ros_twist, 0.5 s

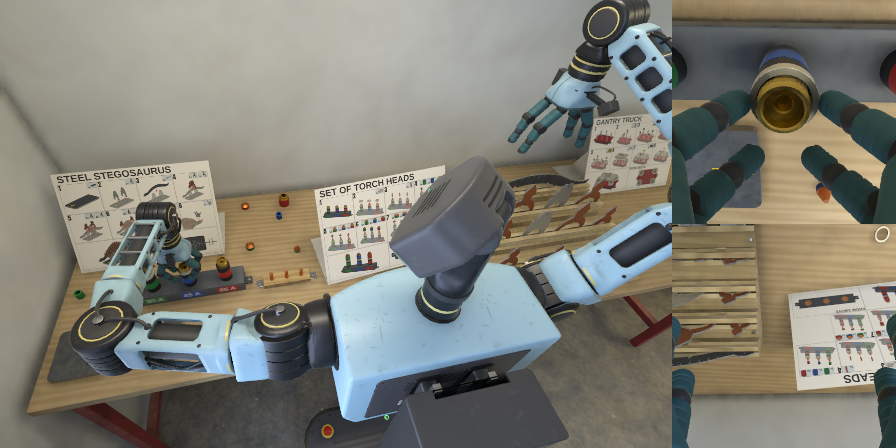R 328 -341 532, 0 0 -100, 0 100 0, 112, tips 19 -66 131, 19 66 131, -19 66 131, -19 -66 131. L 438 483 114, 0 0 -100, 1 -100 0, 37, tips 19 27 131, 19 -26 131, -19 -20 130, -19 19 129. Base. Camera -176 232 922, 65 -18 -74, -21 -98 5

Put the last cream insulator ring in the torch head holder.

right_twist: {linear: {x: 0.000, y: 0.000, z: 0.000}, angular: {x: 0.00, y: 0.00, z: 0.00}}
right_gripper: {position: 0.112}
right_thumb: {thumb_x: 0.000, thumb_y: 0.000, thumb_z: 0.000}
right_index: {index_x: 0.000, index_y: 0.000, index_z: 0.000}
right_middle: {middle_x: 0.000, middle_y: 0.000, middle_z: 0.000}
right_ring: {ring_x: 0.000, ring_y: 0.000, ring_z: 0.000}
left_twist: {linear: {x: 0.001, y: 0.000, z: -0.001}, angular: {x: 0.00, y: 0.00, z: 0.00}}
left_gripper: {position: 0.047}
left_thumb: {thumb_x: 0.000, thumb_y: 0.006, thumb_z: 0.000}
left_index: {index_x: 0.000, index_y: -0.007, index_z: 0.000}
left_middle: {middle_x: 0.000, middle_y: -0.018, middle_z: 0.003}
left_ring: {ring_x: 0.000, ring_y: 0.018, ring_z: 0.003}
cmd_vel: {linear: {x: 0.000, y: 0.000}, angular: {z: 0.000}}
